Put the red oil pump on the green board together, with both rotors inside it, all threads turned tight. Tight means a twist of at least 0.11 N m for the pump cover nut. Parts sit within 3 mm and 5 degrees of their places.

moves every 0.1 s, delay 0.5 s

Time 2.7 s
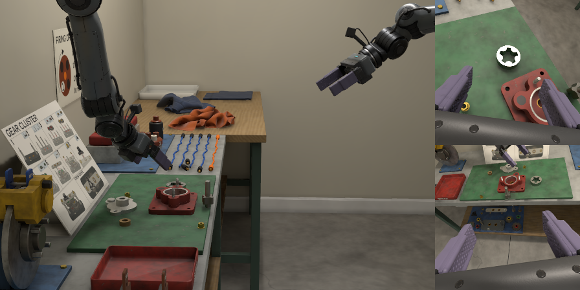C514 R572563662418555485483502599094e677507618 L457615665544567560580501440094e428500590

L504500506500501500500
hold
hold
hold
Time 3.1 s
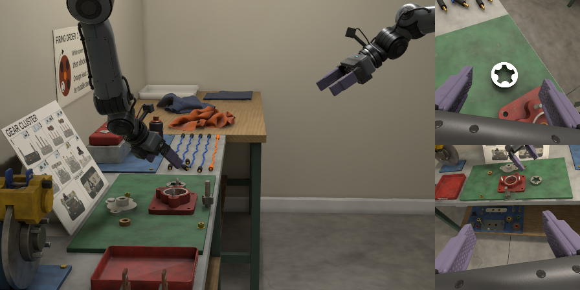C514 R572563662418555485483502599094e677507618 L464616675548568556576500435094e431503597

L504509502500500500480
L507518506
L509525507
L507529507
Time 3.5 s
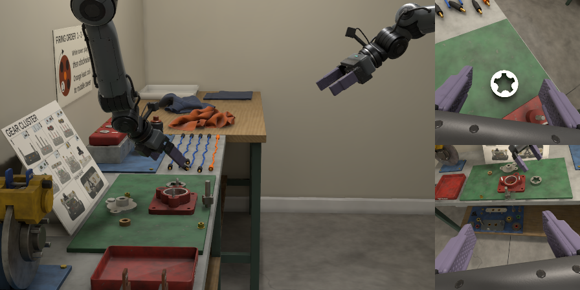C514 R572563662418555485483502599094e677507618 L465616678548568555575500434094e432503598

L506528506499500500500
L506524505
L504518505
L503513504
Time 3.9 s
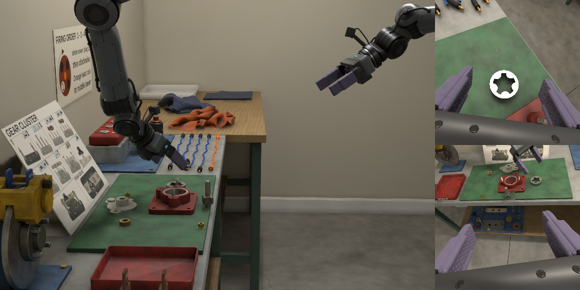C514 R572563662418555485483502599094e677507618 L467621679548568555575500434089e437509601

L501506503
hold
L500500500
L501500500500500500460
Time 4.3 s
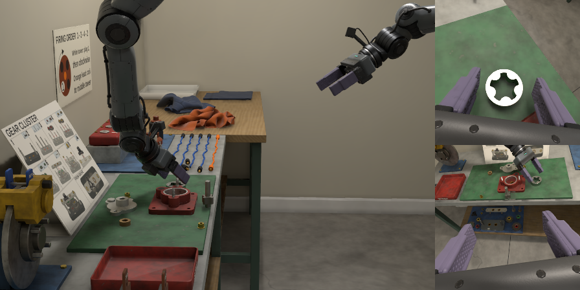C514 R572563662418555485483502599094e677507618 L470633682549568554575499434074e447519604

L501500500500500500460
L500500500500500500460
hold
L500500500500500500460
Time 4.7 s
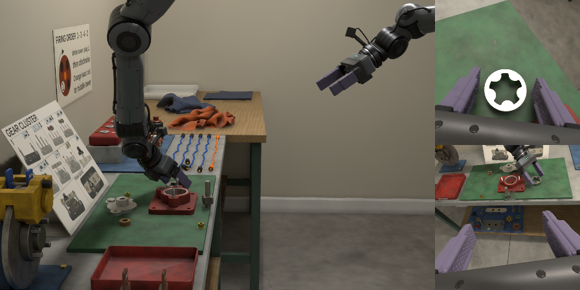C514 R571563662418555485483502599094e677507618 L470635683549568555575499434074e449521605

L500500500500500500490
L500500500500500500490
L500500500500500500490
hold
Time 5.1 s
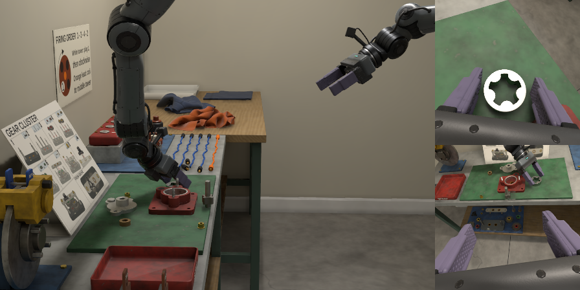C514 R572563662418555485483502599094e677507618 L471635683549568555575499434057e449521605

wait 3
L499488499500495500500
L499475496500488500500
L497466488500481500500
L499463480500475500500
L501465470501472500500
L502469463501470499500
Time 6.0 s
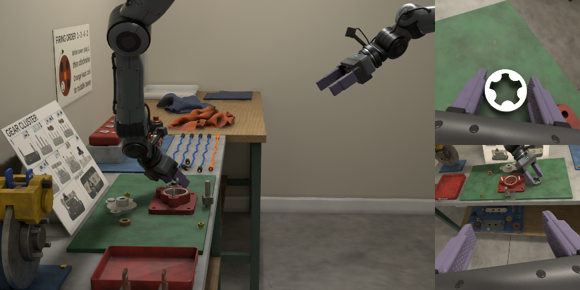C514 R572563662418555485483502599094e677507618 L471634682547568556577499436057e447519604

L502479456501468499500
L502490453501468500500e501507481
L501507460500472500500
L500521471500475500500
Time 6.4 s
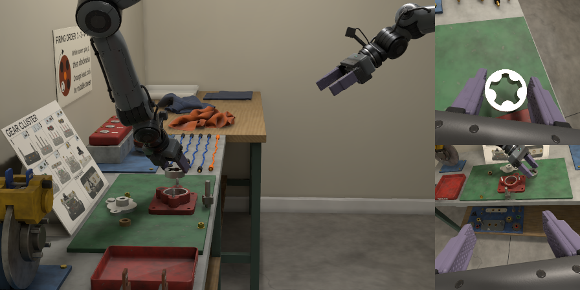C514 R571563662418555485483502599094e677507618 L470618674523569569594501467057e432507591

L500525483500480500500
L501522492500486500500
L499513499500492500500
hold
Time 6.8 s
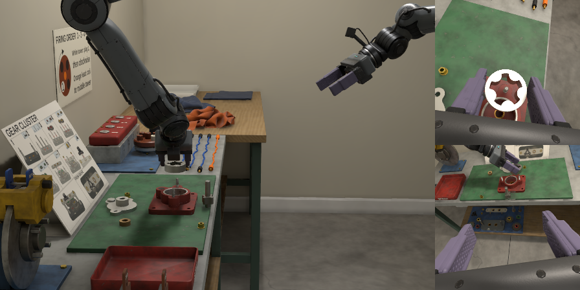C514 R572563662418555485483502599094e677507618 L470614655490569572599500513057e432509582

L500501500
hold
hold
hold
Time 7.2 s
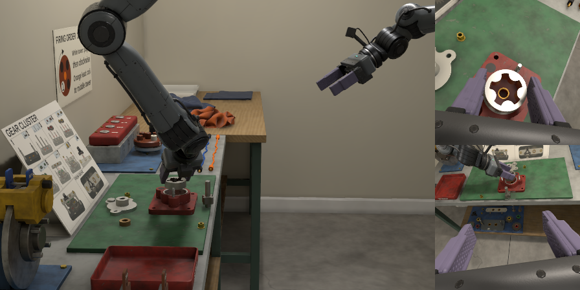C514 R572563662418555485483502599094e677507618 L470623650474569568594500535057e440519580

L500499500501500500500
L500500501502500501500
L500501501
L500503500
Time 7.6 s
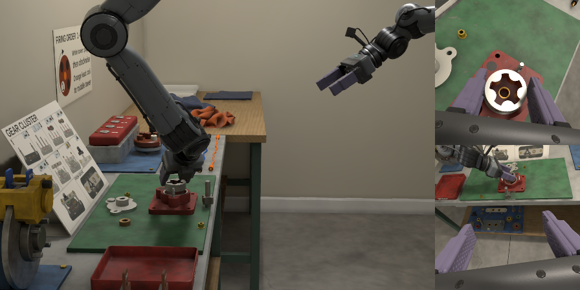C514 R572563662418555485483502599094e677507618 L470623650474569568593500536057e440520580

L499504500
L500504500
L500504500
L500504500
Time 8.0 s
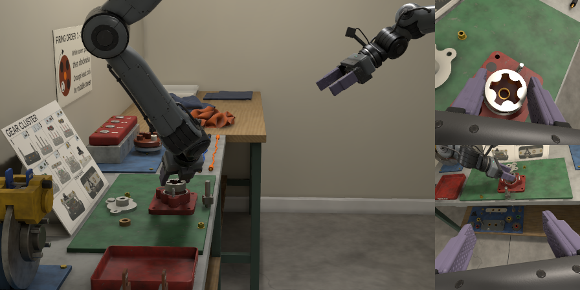C514 R572563662418555485483502599094e677507618 L470623650474567569594500535057e441521579

L500504500
L500504500
L500503501500500500511
hold
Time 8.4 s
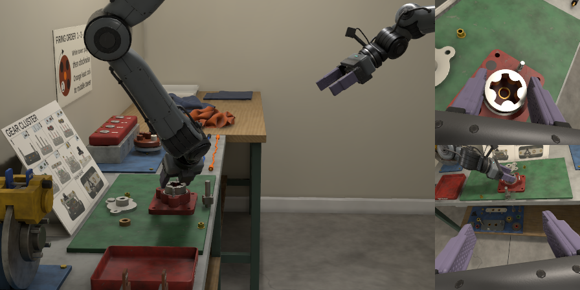C514 R572563662418555485483502599094e677507618 L470625650474567569593500536057e442522579

L500500500
hold
hold
hold
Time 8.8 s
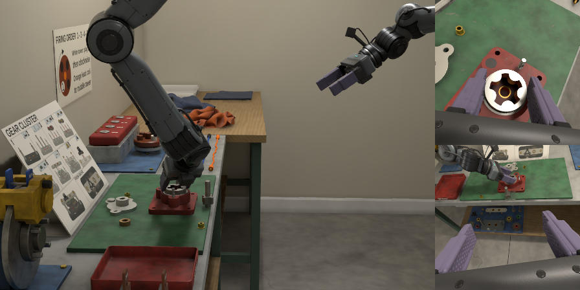C514 R572563662418555485483502599094e677507618 L470627650474568569593500535057e443523580

hold
hold
L504487496501503500500
L510475492502506500500
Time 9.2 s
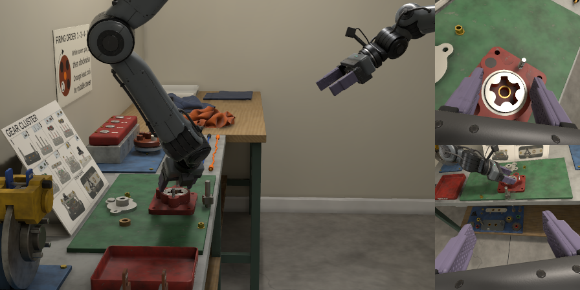C514 R572563662418555485483502599094e677507618 L470627650474567569593500536068e443523580

L520471486502508500500
L532473481503510501472
L538479479503511501500
L538487481503510501500
L531498489503508500500
L524506496503506500500
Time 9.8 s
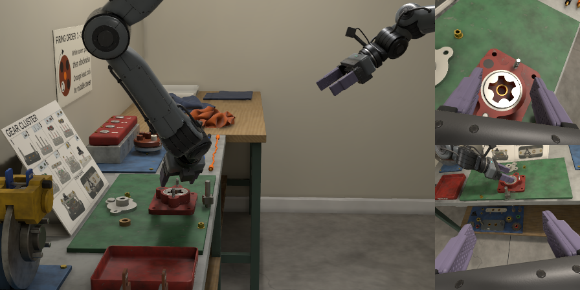C514 R571563662418555485483502599094e677507618 L473620648478566572595500530068e439519578

L513506499
hold
L499500500500501500500
hold
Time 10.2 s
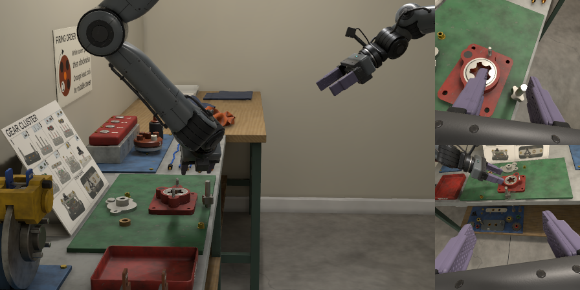C514 R571563662418555485483502599094e677507618 L488613639488563577599500515042e441521575

hold
L500509507500500500492
L499518514
L499523517
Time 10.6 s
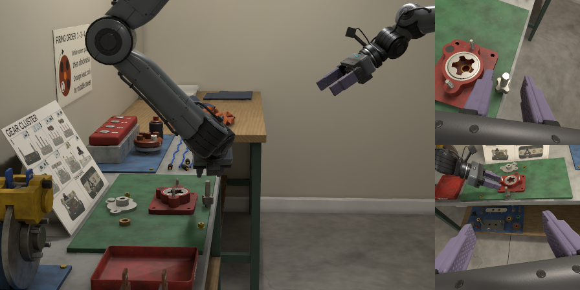C514 R572563662418555485483502599094e677507618 L493615639491562578599500511040e443523575

L499525515
L499521511
L499514508
L499507504
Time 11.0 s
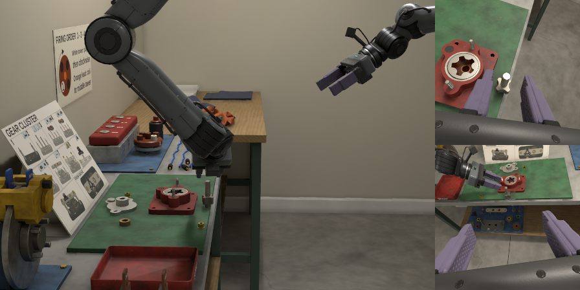C514 R571563662418555485483502599094e677507618 L493617641492561578599500511040e445525576

hold
hold
L500500499500499500468
hold
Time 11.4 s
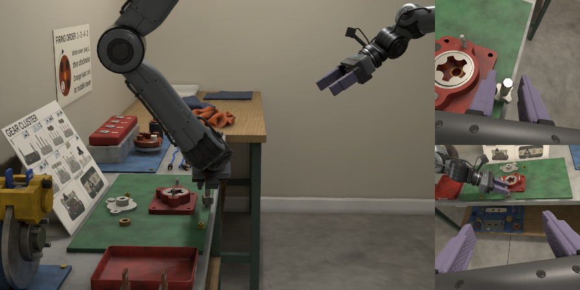C514 R572563662418555485483502599094e677507618 L492627647492561579599500511032e450529578

hold
hold
hold
hold
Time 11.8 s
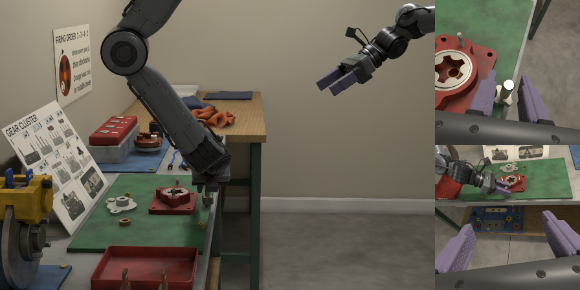C514 R572563662418555485483502599094e677507618 L492628648492561578599500511032e450529578

hold
hold
L499489501500502500500
L495478501500503500500
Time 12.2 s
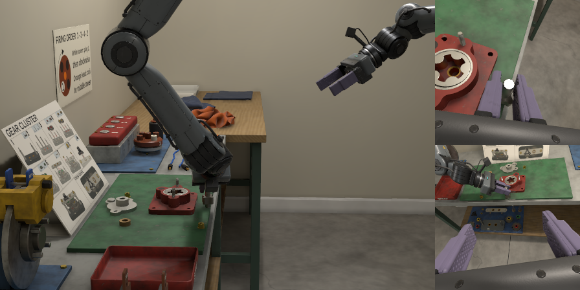C514 R571563662418555485483502599094e677507618 L492628647491561578599500512013e451530578

L484471504500504500500
L474470506500506500500e467465508
L465475508500507500500
L462484509500507500500
L468498506500507500500
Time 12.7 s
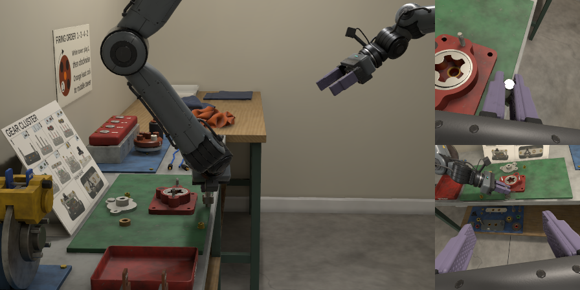C514 R572563662418555485483502599094e677507618 L492625648492562578600500510013e447526578

L476509505500505500500
L487515503500503500500
L496515501
L500509499
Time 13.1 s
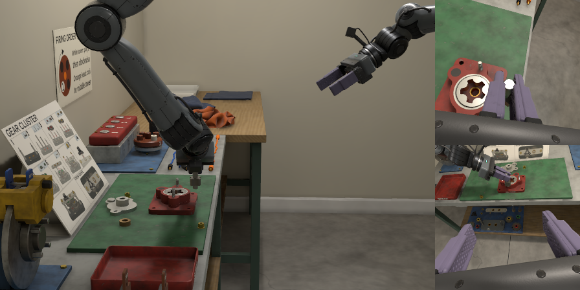C514 R571563662418555485483502599094e677507618 L480614650499562579600500501013e433511581

L500503499500500500500
hold
hold
hold
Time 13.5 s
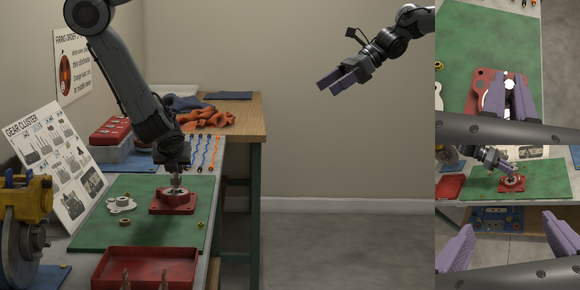C514 R571563662418555485483502599094e677507618 L471618652505562578600500494013e433511582

L500500500501500500500
L500501500
L501502500
L500503500
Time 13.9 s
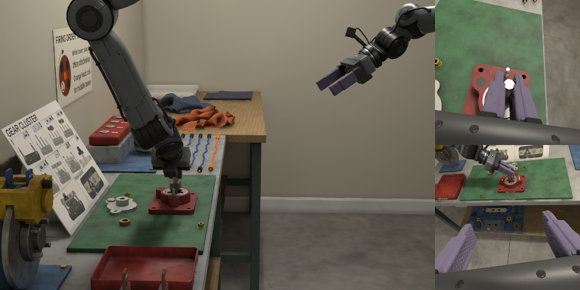C514 R572563662418555485483502599094e677507618 L471619652505562578600500494013e433511581

L499504500
L499505500
L500504500
L500504500
L500505500
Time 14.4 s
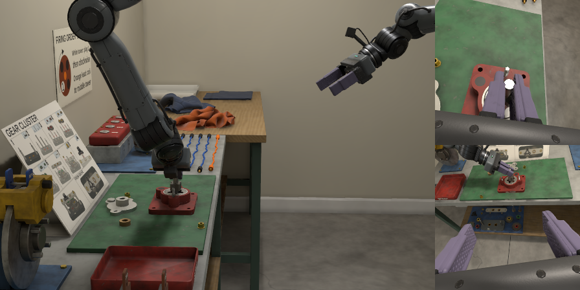C514 R572563662418555485483502599094e677507618 L471620652505561579600500494013e434512581

L500505500
L500504500
L500504500
L500504500
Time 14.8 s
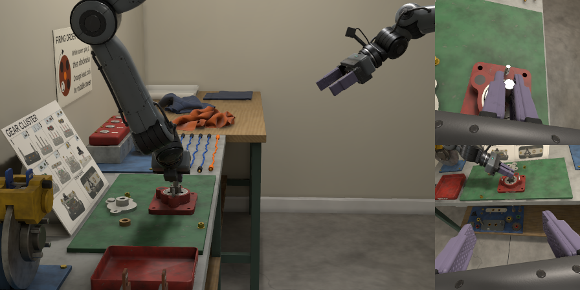C514 R572563662418555485483502599094e677507618 L471622652505561579600500494013e436514581

L500504500500500500515
L500503500
hold
hold
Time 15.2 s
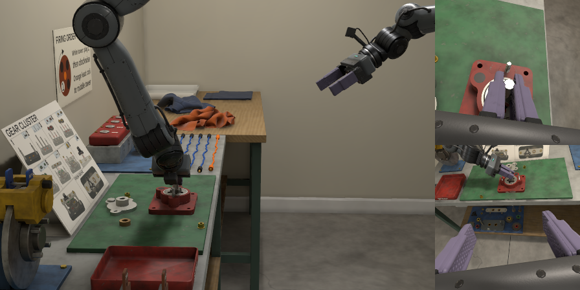C514 R572563662418555485483502599094e677507618 L471624652505561579600500494013e437516581

hold
hold
hold
hold
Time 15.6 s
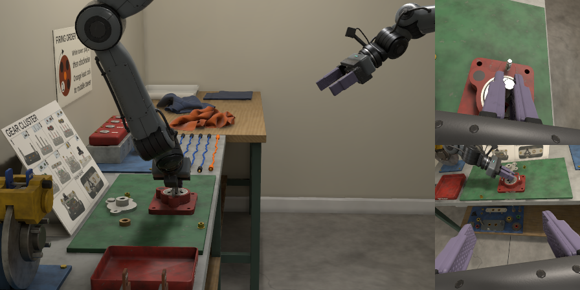C514 R572563662418555485483502599094e677507618 L471626652505561579600500494013e438517581

L500488498
L498476494500499500500
L491470489500497500500
L484472485500494500532
L472484481500491500500
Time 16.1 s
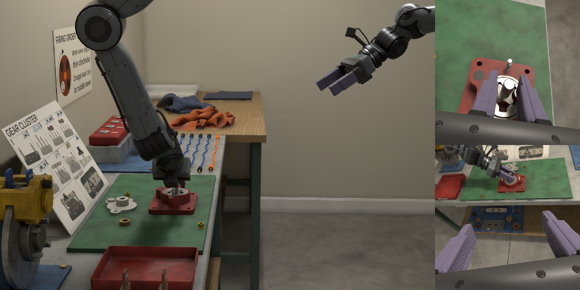C514 R572563662418555485483502599094e677507618 L471626652505561579600500494028e438517581

L462497480500489500500
L457506480500488500500
L457511482500488500500
L461514486501489500500
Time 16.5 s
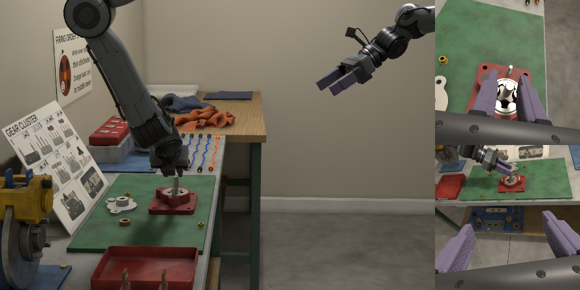C514 R571563662418555485483502599094e677507618 L467614647501562579600500499028e431507579

L467516490501490500500
L474516496500491500500
L481514500500493500500
L490509501
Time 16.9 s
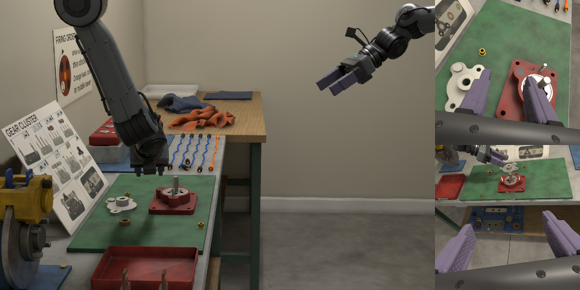C514 R571563662418555485483502599094e677507618 L449616639487562578599500516060e429505575

hold
hold
hold
L499507507500500501487
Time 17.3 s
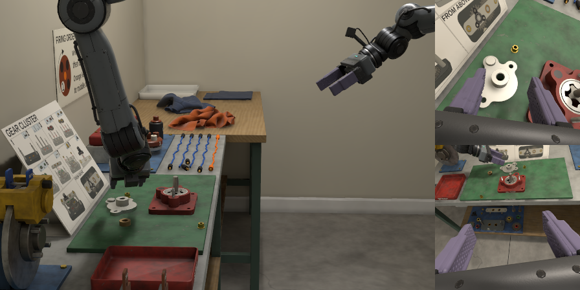C514 R572563662418555485483502599094e677507618 L437622636477561576596499529060e432509574

L497514513e508512508
L497519516
L496520514
L497517510
L498511508
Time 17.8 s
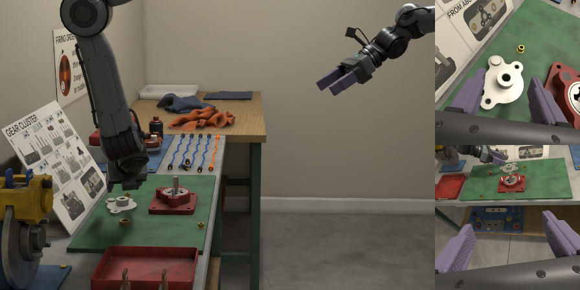C514 R571563662418555485483502599094e677507618 L437623637477561576596500529060e433511574

L498506504
hold
L500500499
L500500500500500500460
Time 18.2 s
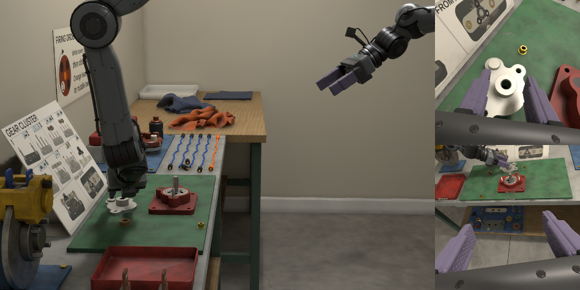C514 R572563662418555485483502599094e677507618 L435632643477561576596500529047e438518577

L500500500500500500460
L500500500500500500460
hold
L500500500500500500466
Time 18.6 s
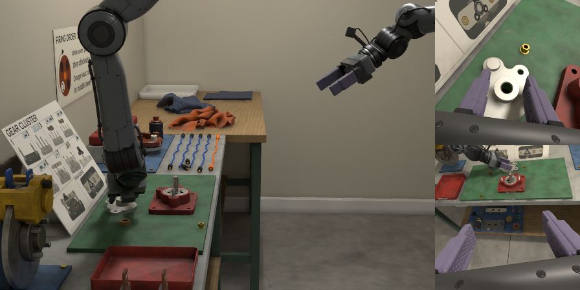C514 R572563662418555485483502599094e677507618 L435634645477561576596500529047e439519577

hold
hold
hold
hold
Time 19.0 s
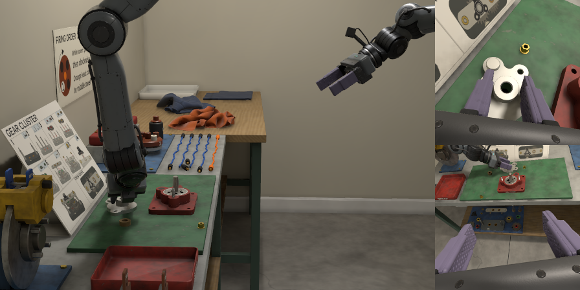C514 R572563662418555485483502599094e677507618 L435634645477561576596500529033e439519577

hold
L502488500500499500500
L506476501500498500500
L514467504500497500500
L525465506500496500500
L535467507500495500500
L539469508501495500500
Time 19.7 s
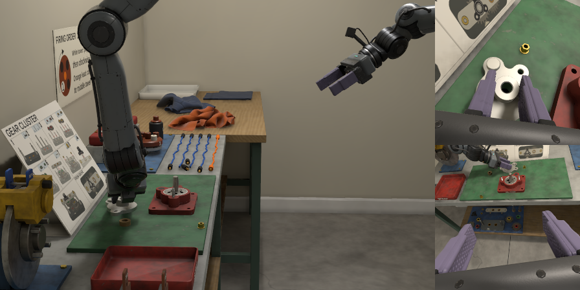C514 R572563662418555485483502599094e677507618 L435632644476561576595500530033e438518577

L541474508501495500500
L542479508501495500500
L540488507500496500500
L534496506500497500500
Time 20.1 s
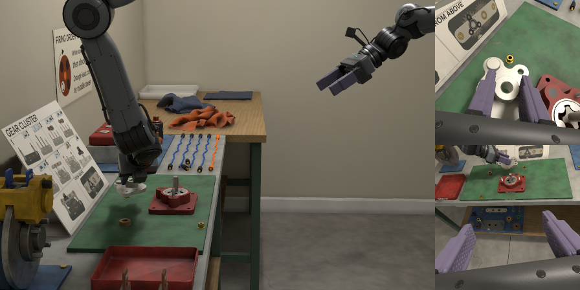C514 R571563662418555485483502599094e677507618 L445618646471562573593501536033e432509578

L521505505501497500500
L511511503
L504508501
hold
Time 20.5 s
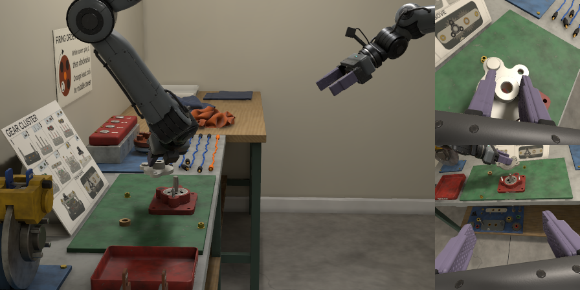C514 R572563662418555485483502599094e677507618 L463609649466561571590501543033e436514578

hold
L499500500
L499500499
L499501499500499501500
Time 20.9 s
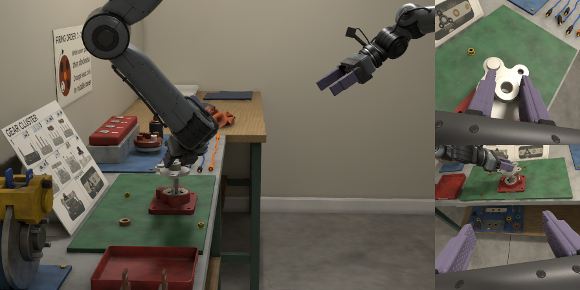C514 R572563662418555485483502599094e677507618 L470612651464561571589500545033e441521579

L500503499
L501504500
L500504500
L499505500
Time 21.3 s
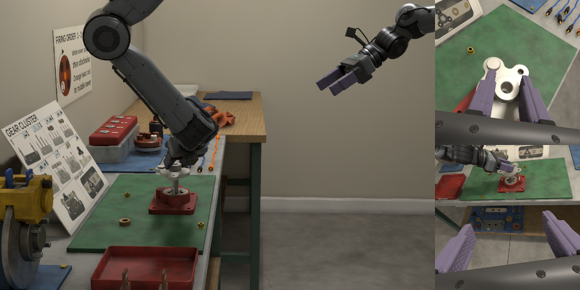C514 R572563662418555485483502599094e677507618 L469612651464561571589500545033e441521579

L500505500
L500505500e502501504
L499505500
L499505500
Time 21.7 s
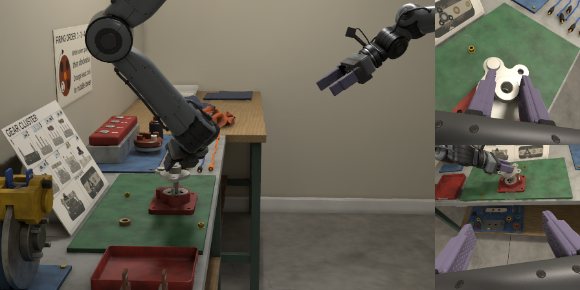C514 R572563662418555485483502599094e677507618 L469614651463561570589501546033e442522579

L500505500
L500505500
L500505500
L500504500
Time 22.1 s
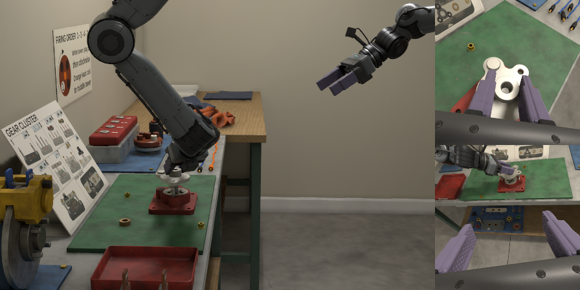C514 R572563662418555485483502599094e677507618 L469616651463561571589501546033e444523580

L500504500
L499505500
L499505500
L500505499
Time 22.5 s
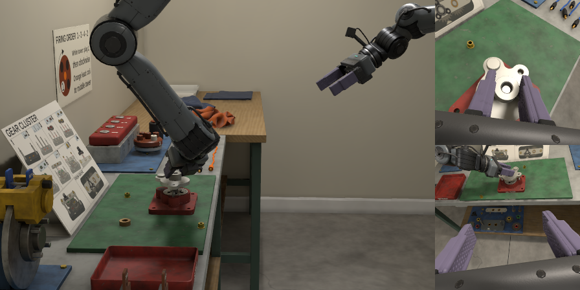C514 R572563662418555485483502599094e677507618 L469619651463561570589501546033e445524580

L500505500
L499505500
L499504500
L499504500500500500510
